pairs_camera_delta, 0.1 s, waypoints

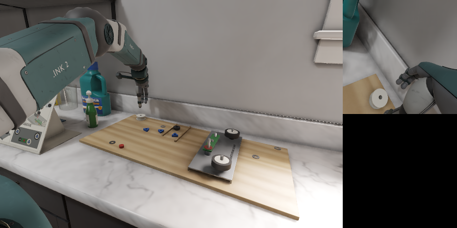R -146 -56 912, -3 94 33, 11 -33 94, 59, tips 15 10 124, 24 84 125, 6 84 125. Base. Camera 362, 3 -94 -34

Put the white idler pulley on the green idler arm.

position x=-11 y=+31 z=+26 rotation rx=+0.2 ry=-0.4 rz=-0.2 grip=+1 thumb thumb_x=+0 thumb_y=-1 thumb_z=+0 index index_x=+0 index_y=+0 index_z=+0 middle middle_x=+0 middle_y=-1 middle_z=+0 | base forward=+0 left=+0 turn_left=+0.0
